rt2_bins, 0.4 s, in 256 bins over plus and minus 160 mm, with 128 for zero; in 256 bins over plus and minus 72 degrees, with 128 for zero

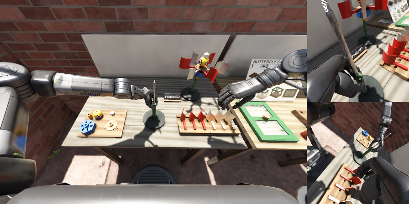R 345 -338 253, 0 0 -100, 1 100 0, 34, tips 15 22 124, 21 72 125, 4 71 125, -12 72 122, -28 74 109. L 428 -4 154, -19 -35 -92, -88 47 1, 14, tips 16 -32 124, 21 -62 126, 4 -61 125, -13 -55 122, -28 -57 109. Base. Head 0 50. Camera 70 -2 614, 64 0 -77, 0 -100 0

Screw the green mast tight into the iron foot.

0 128 128 128 128 128 128 164 128 128 128 128 128 128 128 128 128 128 128 128 128 128 128 129 128 128 128 128 94 255 128 128 128 128 128 128 128 128 128 128 128 128 128 128 128 128 128 128 128 128
